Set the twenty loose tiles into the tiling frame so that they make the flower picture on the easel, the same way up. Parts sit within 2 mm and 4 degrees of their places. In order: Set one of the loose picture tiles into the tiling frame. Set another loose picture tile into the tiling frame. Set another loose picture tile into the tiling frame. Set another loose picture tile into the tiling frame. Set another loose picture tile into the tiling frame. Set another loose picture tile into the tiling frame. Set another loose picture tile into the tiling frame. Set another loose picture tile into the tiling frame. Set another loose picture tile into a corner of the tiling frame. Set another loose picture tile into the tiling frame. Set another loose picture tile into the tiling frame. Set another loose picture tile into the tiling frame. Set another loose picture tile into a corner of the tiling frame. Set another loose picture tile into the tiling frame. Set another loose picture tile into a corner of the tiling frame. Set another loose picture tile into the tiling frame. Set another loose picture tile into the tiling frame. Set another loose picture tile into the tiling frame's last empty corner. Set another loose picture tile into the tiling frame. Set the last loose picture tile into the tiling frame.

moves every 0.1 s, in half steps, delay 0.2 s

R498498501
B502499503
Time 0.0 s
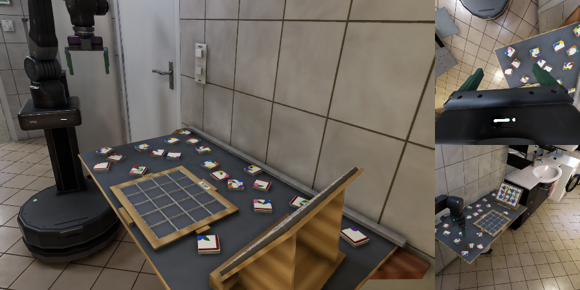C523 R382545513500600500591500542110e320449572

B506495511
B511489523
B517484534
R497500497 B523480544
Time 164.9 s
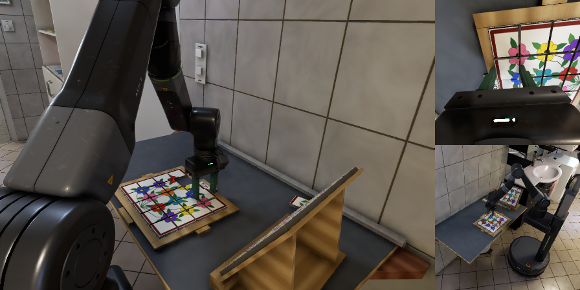C523 R493617427500600500420500440050e468480383

hold
R501498498500500500515
hold
hold
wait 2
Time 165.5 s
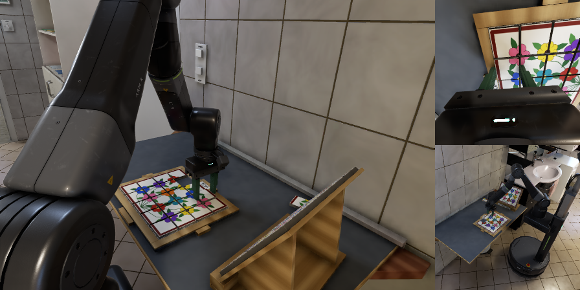C523 R493617427500600500420500440065e468480383

hold
R499486498
R501472498
R511466497500506500500
R528466498500514500500
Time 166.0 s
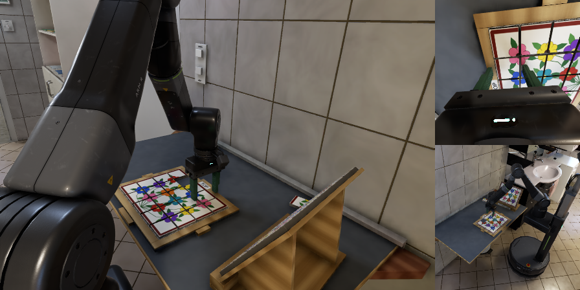C523 R493616427500600500420500440065e468480382

R555470497500528500500
R580476496500540500500
R600486494500550500500
R607494496500554500500
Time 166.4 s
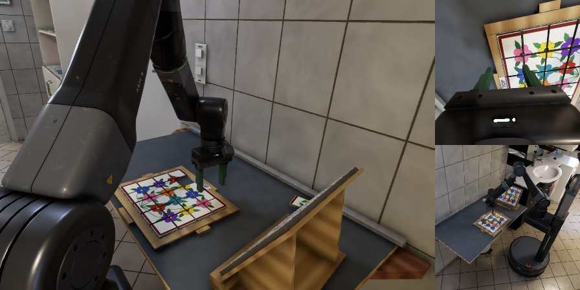C523 R502608426500600500412500453065e474476378

R609496497500556500500
R610498495500556500500
R610500493501556498500
R610502495501556498500
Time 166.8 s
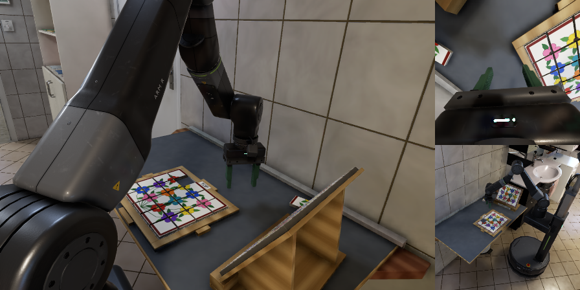C523 R526607426499600500400499493065e488481377

R609508497500556500500
R607518496500554500500
R597526495501548498500
R581526495501540498500
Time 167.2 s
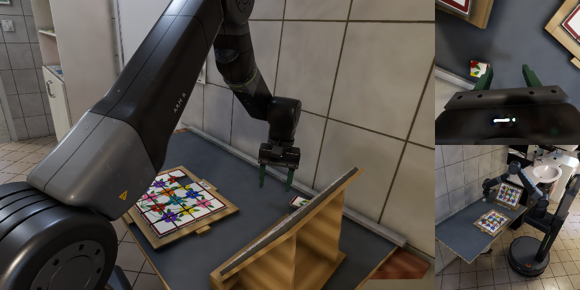C523 R548608425499600500405499531065e499487377

R551522496501526498500
R526516497501514498500
hold
R501500498
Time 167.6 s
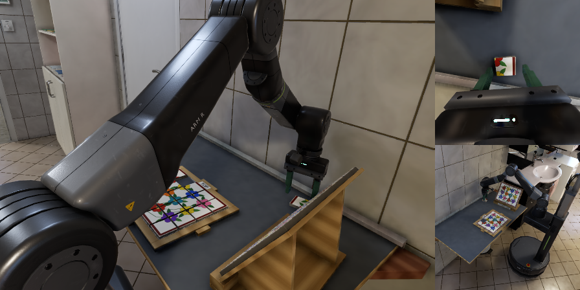C523 R566615424500600500419500559065e510498378

R498498499500500500500
hold
hold
hold
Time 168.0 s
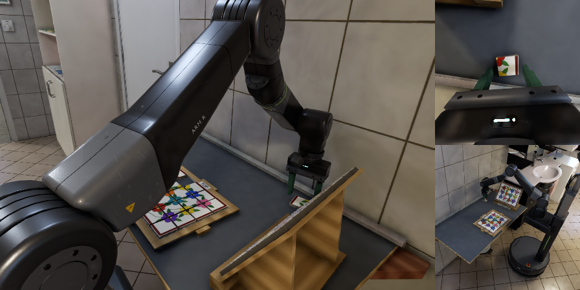C523 R567615424500600500420500560065e510499378

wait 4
R498510499
R498520499
R499520498
R499514498
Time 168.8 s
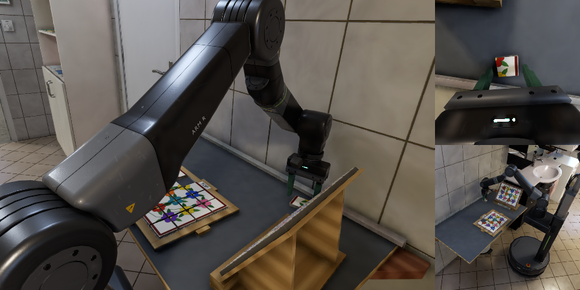C523 R566618425500600500420500560065e511500379

hold
hold
hold
R499498498500500500482
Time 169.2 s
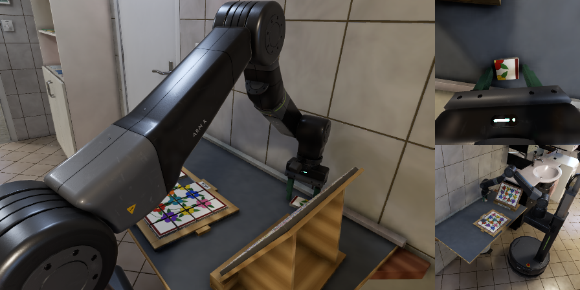C523 R566620424500600500420500560065e511501380

hold
hold
hold
hold
hold
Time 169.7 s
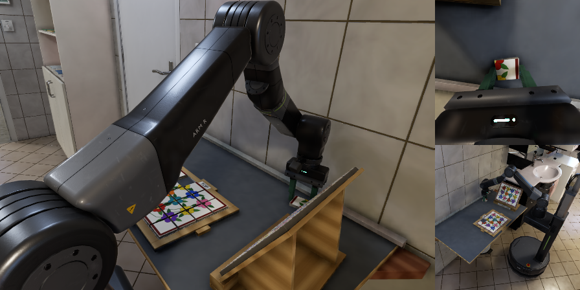C523 R566620424500600500420500560051e511501380

R501490498500500500495
R501476498
R496464499502502501500
R489458501502506501500
R471458506500516500500
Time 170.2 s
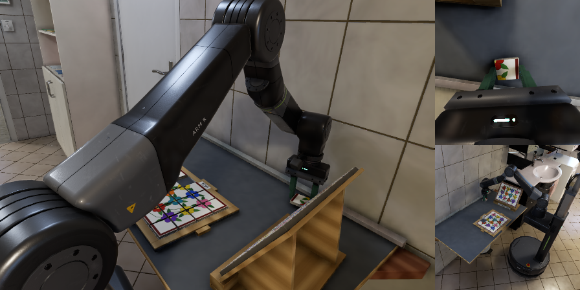C523 R566616424500600500420500560050e510498378

R442464514498532499500
R412474522500550500500
R392484527500564500500
R381490528500570500500
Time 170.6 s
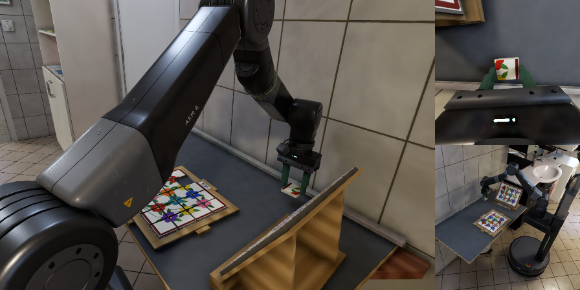C523 R554608428500600500437500578050e502491378

R376494530500572500500
R378498531500572500500
R379500529502572501500
R379498529501572502500
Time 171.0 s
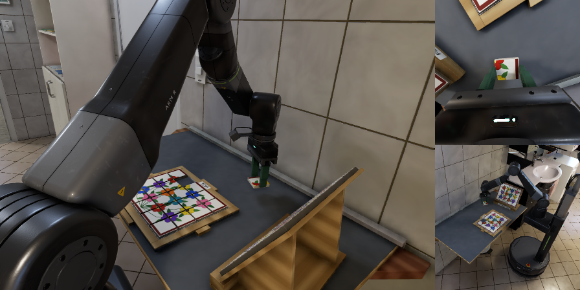C523 R527607435501600500487500599050e486485382

R379496529499572502500
R379502529500572500500
R379508529502572501500
R388514527502568501500
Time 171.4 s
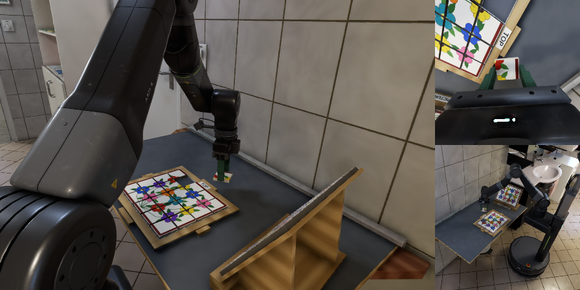C523 R500608442500600500541500591050e471482385

R401520523500560500500
R426522518499546502500
R458518508501528502500
R483508501502512501500
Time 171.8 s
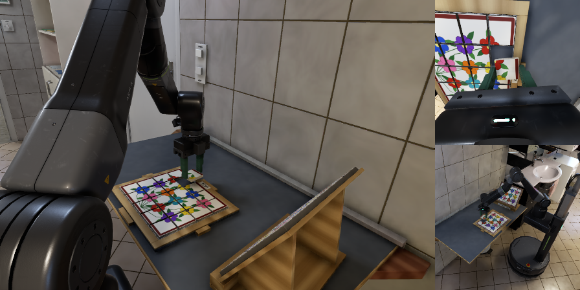C523 R478612448500600499576500565050e459485389

R494502498
hold
hold
hold
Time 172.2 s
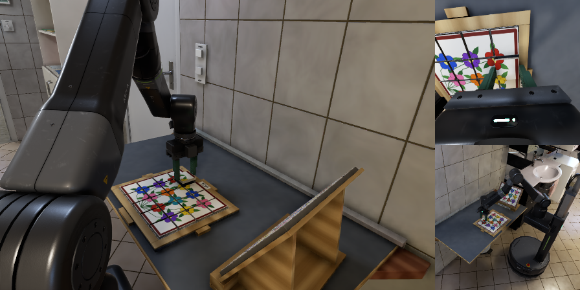C523 R476614449500600500580500561050e457486389

R501506498
R501514498
R499514498
R499506498
R499502498
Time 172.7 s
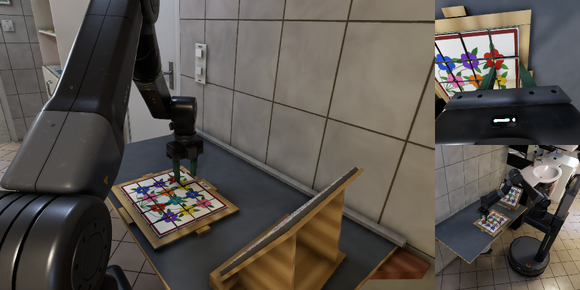C523 R476616449500600500579500561050e457488391

hold
R501498498
hold
hold
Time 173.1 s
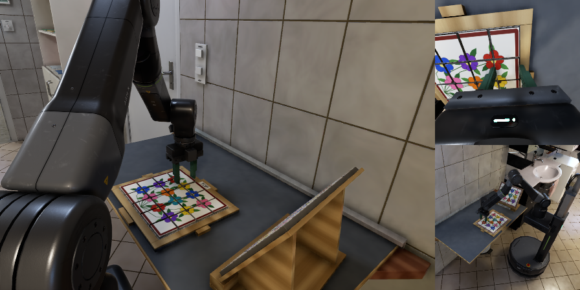C523 R476617449500600500579500561050e457488391

hold
R501498498500500500515
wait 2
R499498498
hold
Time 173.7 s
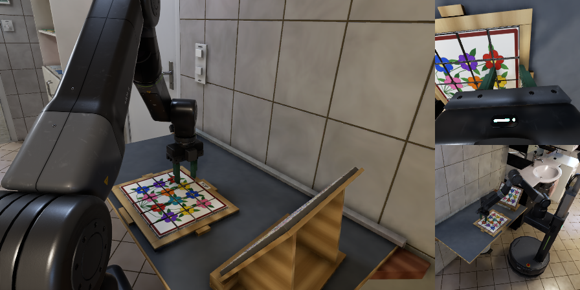C523 R476617449500600500579500561050e457488391

hold
hold
hold
hold
hold
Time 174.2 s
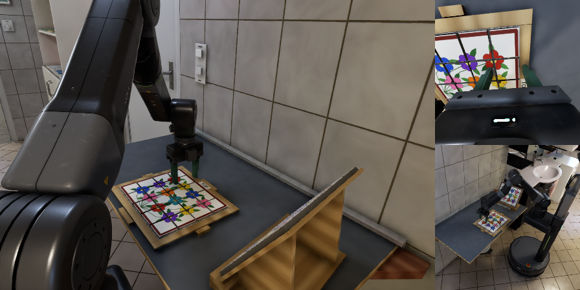C523 R476617449500600500579500561065e457488391

R501432498
R501366496
R503340490
R508356486
R517398476
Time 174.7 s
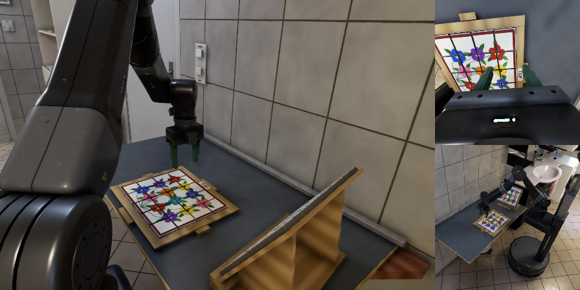C523 R477594448500600500579500561065e457475380

R525442466
R527476464
R525492466
R516498475
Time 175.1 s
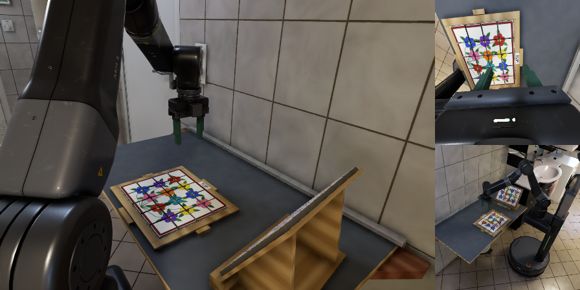C523 R481579442500600500579500561065e459467369

R508498488
R504500493
hold
hold
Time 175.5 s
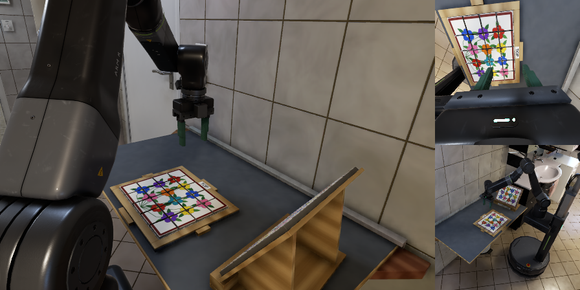C523 R484579439500600500579500561065e460465368

hold
hold
hold
hold
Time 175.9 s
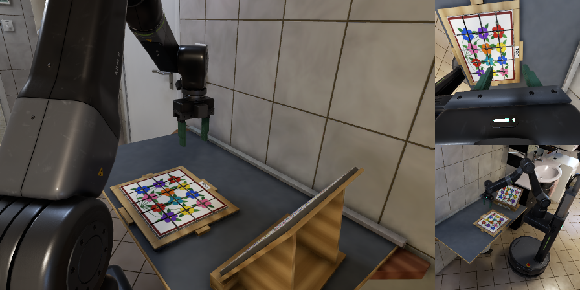C523 R484579439500600500579500561065e460465368

hold
hold
hold
hold
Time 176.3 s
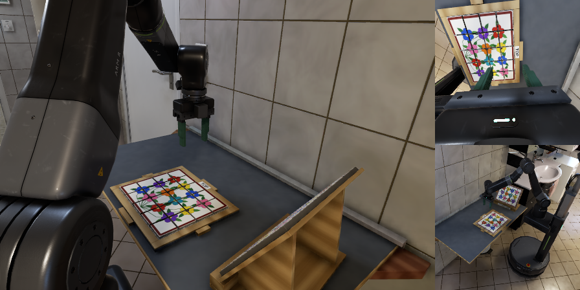C523 R484579439500600500579500561065e460465368

done
